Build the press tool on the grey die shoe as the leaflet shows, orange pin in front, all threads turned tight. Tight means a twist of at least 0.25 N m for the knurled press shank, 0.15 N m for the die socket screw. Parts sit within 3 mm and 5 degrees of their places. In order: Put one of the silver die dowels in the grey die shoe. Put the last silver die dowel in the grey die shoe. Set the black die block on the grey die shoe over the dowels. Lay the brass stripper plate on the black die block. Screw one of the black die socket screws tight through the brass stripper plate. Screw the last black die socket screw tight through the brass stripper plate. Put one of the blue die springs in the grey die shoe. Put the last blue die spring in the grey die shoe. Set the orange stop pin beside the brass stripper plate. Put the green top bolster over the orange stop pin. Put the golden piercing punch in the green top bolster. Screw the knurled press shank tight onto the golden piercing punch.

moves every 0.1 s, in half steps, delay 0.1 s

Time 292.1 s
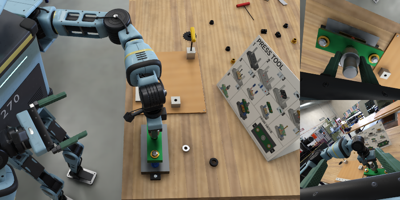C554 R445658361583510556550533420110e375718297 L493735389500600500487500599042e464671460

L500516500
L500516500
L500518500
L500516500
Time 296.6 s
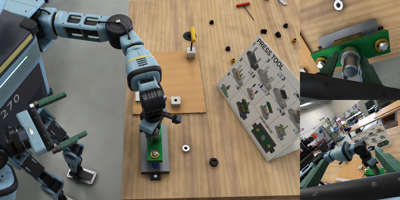C554 R444658361583510556550533420110e375718297 L492741389500600500458500409051e464677461

L500502500500390500500e501496497
L499500498498390501500
L500500500498392501500
L500498500500392500500e499496498
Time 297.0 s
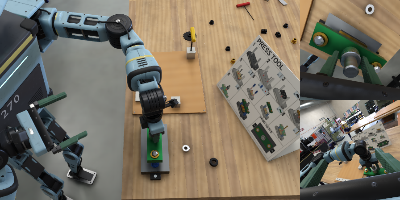C554 R445658361583510556550533420110e375718297 L492742389500600500539500408051e464677461

L500500500500390500500
L502500499500390500500
L500502500498390501500e500496500
L500500500498392501500
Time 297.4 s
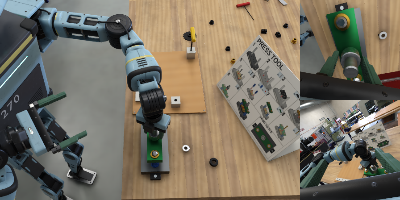C554 R444658361583510556550533420110e375718297 L493742389500600500594500467051e464677460

L500498500498390501500
L500502500500390500500e498496501
L500500500500392500500
L500500500498390501500
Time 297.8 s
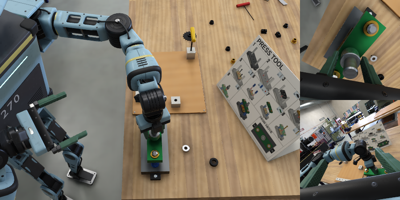C554 R445658361583510556550533420110e375718297 L493742389500600500588500547051e464676460

L500502500498390501500e500494500
L500500500498392501500
L500498500498392501500
L500500500498390501500e500496500
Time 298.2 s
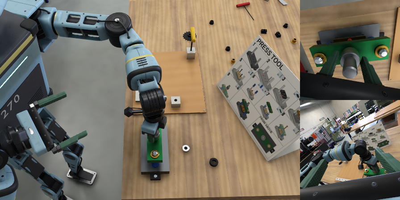C554 R445658361583510556550533420110e375718297 L493741389500600500525500597051e464675460

L500500500500390500500
L500498500500390500500
L500502500498390501500e500494500
L500502500498392501500
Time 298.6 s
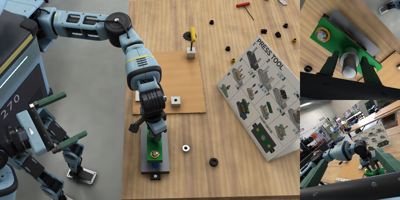C554 R444658361583510556550533420110e375718297 L493741389500600500445500583051e464674460

L500500500498398501500
L500500500500438500500
L500500500500478500500
hold
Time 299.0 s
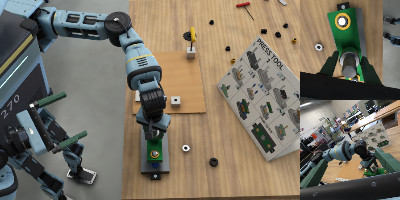C554 R445658361583510556550533420110e375718297 L493742389500600500408500538051e464674460

L500500500500500500460
L500500500500500500460
L500500500500500500460
L498500501500502500490
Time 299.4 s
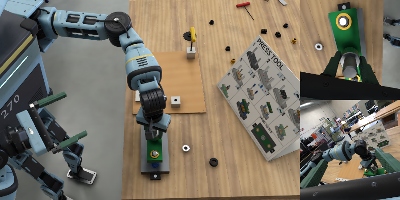C554 R445658361583510556550533420110e375718297 L493742389500600500407500538042e464674460

L498500501500502500490
L498500501500500500490
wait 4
L498500501500546500500e500496500
L498500501502592499500
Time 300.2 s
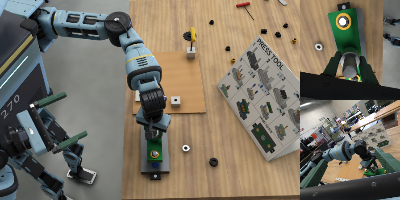C554 R445658361583510556550533420110e375718297 L493742389500600500408500538042e464674460

L498500501502608499500
L498500501502610499500
L498500501502612499500e500500500
L498500501502612499500
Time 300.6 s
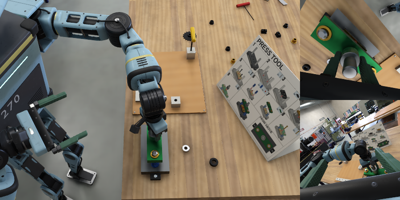C554 R445658361583510556550533420110e375718297 L493742389500600500459500591042e464675460

L498500501502610499500
L498500501502610499500e500502500
L498500501502610499500
L500500500502610499500
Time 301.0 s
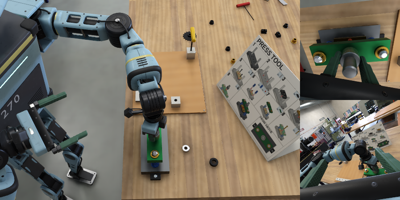C554 R445658361583510556550533420110e375718297 L493742389500600500540500592042e464675460

L500500500502610499500e500500500
L498500501502610499500
L498500501502610499500
L498500501502610499500e498502501
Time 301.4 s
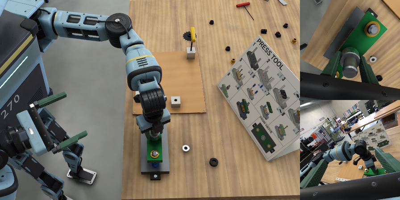C554 R445658361583510556550533420110e375718297 L493742389499600500595501532042e464676460

L500500500501608497500
L500500500501610497500
L500500500502610499500e501500502
L500500500500610500500
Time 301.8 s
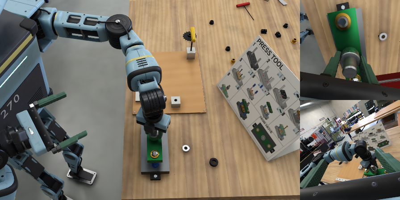C554 R445658361583510556550533420110e375718297 L493742389500600500587500451042e464677460

L500500500499610498500
L500500500499610498500e500498504
L500500500499610498500
L500500500499610498500
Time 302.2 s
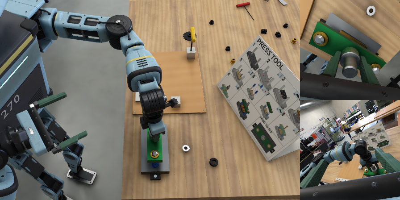C554 R445658361583510556550533420110e375718297 L493742389500600501523501403042e464677460

L500500500500610500500e502502504
L498500501500610500500
L498500501500608500500
L498500501500602500500e498498501
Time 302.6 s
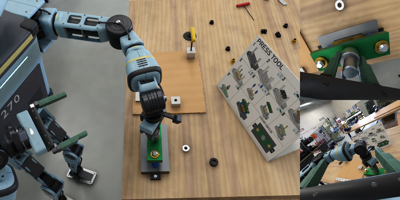C554 R445658361583510556550534420110e375718297 L493742389500600500443500418042e465678460

L498500501500564500500
L498500501500522500500
hold
L498500501500500500500
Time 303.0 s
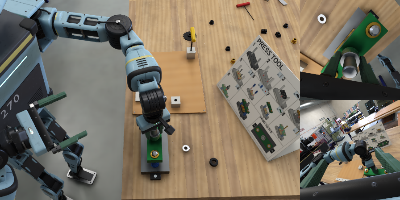C554 R445658361583510556550533420110e375718297 L493742389500600500411500454042e464677460

L498500501500500500510
L498500501500500500508
hold
hold
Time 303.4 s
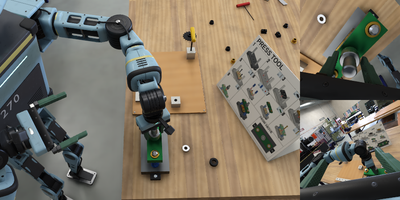C554 R445658361583510556550533420110e375718297 L492742389500600500411500455050e464677460

L502500499500492500500
L502500499500452500500
L500500500500412500500
L500500500498394501500e501496502
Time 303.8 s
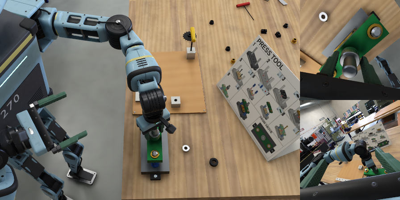C554 R445658361583510556550533420110e375718297 L493742389500600500419500441050e464678460

L500500500498392501500
L500500500498390501500
L500500500500390500500e500496500
L500500500500390500500
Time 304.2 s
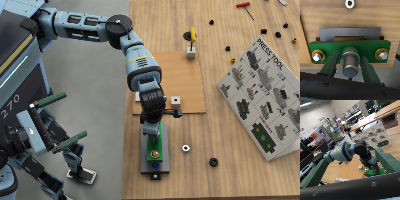C554 R445658361583510556550533420110e375718297 L493742389500600500487500401050e464678461

L500500500500390500500
L500500500498390501500e498496501
L501500502498392501500
L500498500499390498500
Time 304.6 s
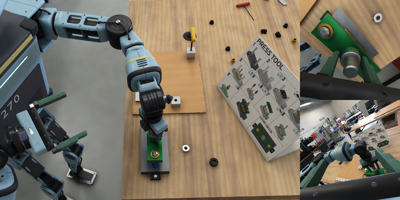C554 R444658361583510556550533420110e375718297 L492742389500600500565500424050e464677460

L500502500500390500500e502496499
L500500500498392501500
L500498500498392501500
L500498500498390501500e497494499
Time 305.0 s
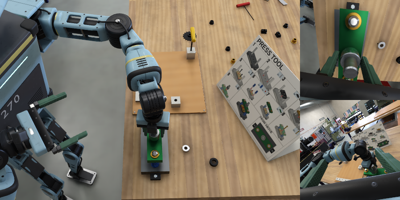C554 R445658361583510556550534420110e375718297 L493742389500600500600500497050e465676460

L500502500498390501500
L500500500498390501500
L500502500498392501500e501498497
L500500500500392500500
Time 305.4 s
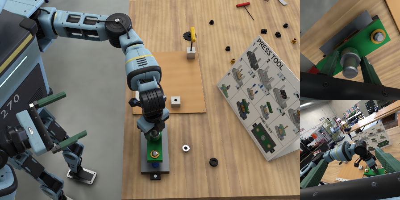C554 R444658361583510556550533420110e375718297 L492742389500600500569500572050e464676460

L500500500498392501500
L500500500498390501500e500494500
L500500500498390501500
L499498498498390501500
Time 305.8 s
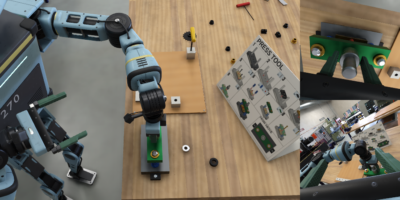C554 R445658361583510556550533420110e375718297 L493742389500600500494500600050e464675460

L500500500498390501500e500494500
L501500502500390500500
L500500500500398500500
L500500500498438501500
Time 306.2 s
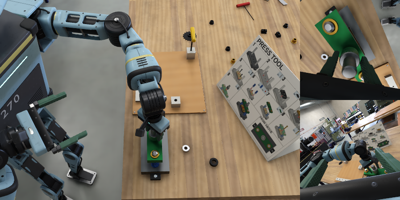C554 R445658361583510556550533420110e375718297 L493742389500600500422500562050e464674460

L500500500498478501500
L500500500500496500500
L500500500500500500460
L500500500500502500460
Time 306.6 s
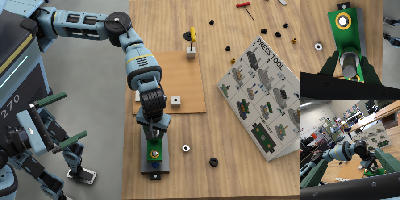C554 R445658361583510556550533420110e375718297 L493742389500600500407500537050e464674460

L500500500500502500460
L498500501500500500490
L498500501500500500490
L498500501500500500490
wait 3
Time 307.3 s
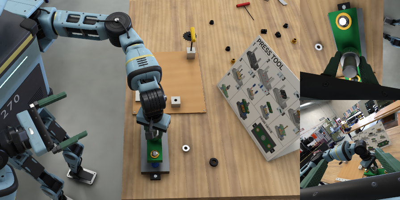C554 R445658361583510556550533420110e375718297 L493742389500600500407500538041e464674460

hold
L498500501502546499500e499494498
L498500501502592499500
L498500501502610499500
L498500501502610499500e500502500
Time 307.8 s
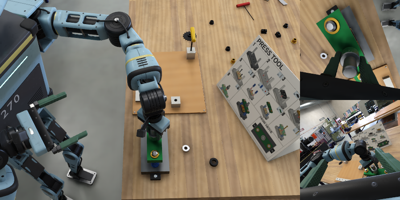C554 R445658361583510556550533420110e375718297 L493742389500600500433500574041e464674460

L498500501502610499500
L498500501502610499500
L498500501502610499500e500502500
L498500501502610499500
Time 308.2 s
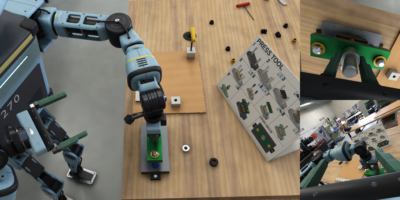C554 R445658361583510556550533420110e375718297 L493742389500600500509500600041e464675460

L498500501502610499500
L498500501502610499500e500502500
L498500501502610499500
L499500503502610499500
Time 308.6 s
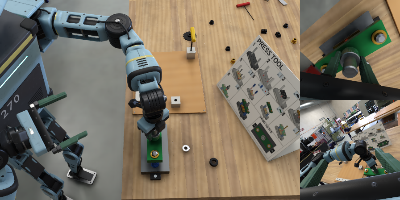C554 R445658361583510556550533420110e375718297 L493742389500600500580500560041e464676460

L499500503502610499500e501500502
L499500503502610499500
L499500503501610497500
L499500503499610498500e501500502
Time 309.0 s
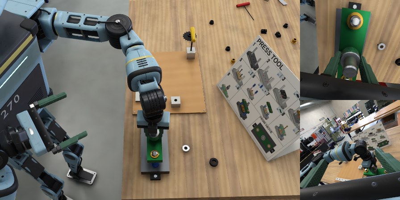C554 R445658361583510556550533420110e375718297 L493742389500600500598500481041e464677460

L501500502500610500500
L501500502502610499500
L501500502501610497500e502500504
L501500502499610498500
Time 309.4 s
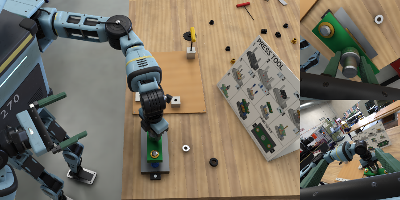C554 R445658361583510556550533420110e375718297 L493742389499600500552501414041e464677460

L501500502500610500500
L500500500499610498500e502500504
L500500500499610498500
L500500500499610498500
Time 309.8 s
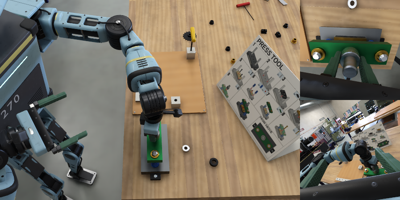C554 R445658361583510556550533420110e375718297 L493742389500600501472501404041e464678460

L500500500500610500500e500500504
L500500500500602500500
L500500500500564500500
hold
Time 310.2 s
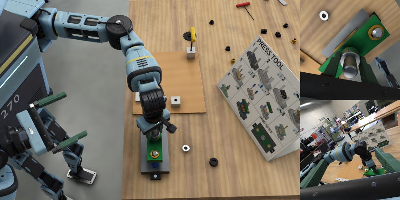C554 R445658361583510556550533420110e375718297 L493742389500600500413500451041e464678460

hold
hold
L498500501500500500510
L498500501500500500509
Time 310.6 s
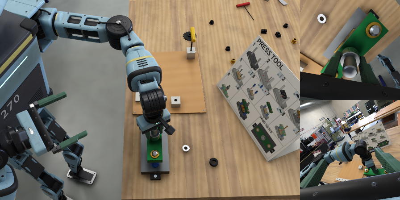C554 R445658361583510556550533420110e375718297 L493742389500600500411500454042e464678460

hold
hold
L502500499500476500500
L500500500500432500500e500494500
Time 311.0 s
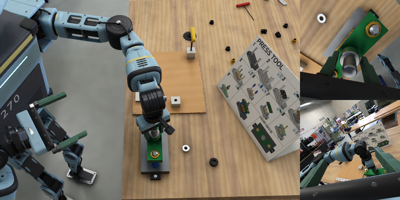C554 R445658361583510556550533420110e375718297 L492742389500600500412500452050e464678461

L500500500500400500500
L500500500497390499500
L500500500497392499500e500496500
L500500500498390501500
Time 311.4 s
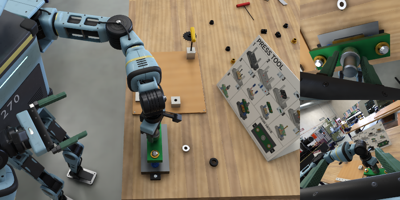C554 R445658361583510556550533420110e375718297 L492742389500600500467500406050e465678461

L499498498498390501500
L500502500500390500500e501498497
L500500500500390500500
L500500500498390501500e500496500
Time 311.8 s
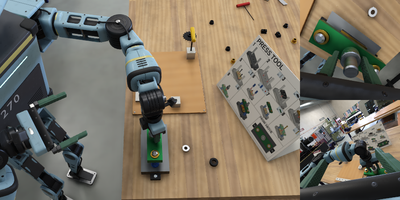C554 R445658361583510556550533420110e375718297 L493742389500600500548500412050e464677461

L500498500498392501500
L500498500498390501500
L500502500498390501500e499496498
L503500501498390501500
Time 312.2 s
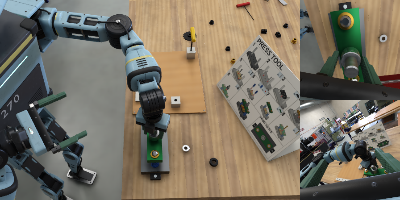C554 R444658361583510556550533420110e375718297 L492742389500600500597500476050e464677460

L502498499498390501500
L498502501500390500500e501498497
L498500501500390500500
L500500500498392501500e500494500
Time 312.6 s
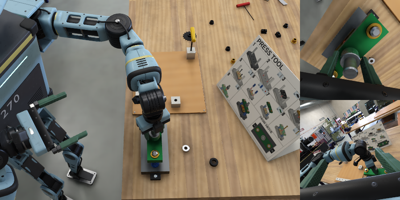C554 R445658361583510556550533420110e375718297 L493742389500600500583500556050e464676460

L500500500498392501500
L500500500498392501500
L500500500498390501500e500496500
L500500500498390501500
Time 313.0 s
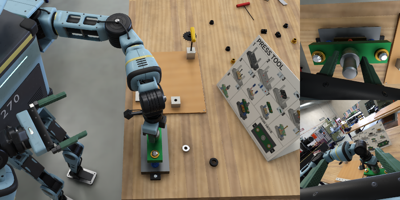C554 R444658361583510556550533420110e375718297 L492742389500600500514500599050e464676460

L500498500498390501500
L500500500498390501500e499494498
L500500500500390500500
L500500500500392500500
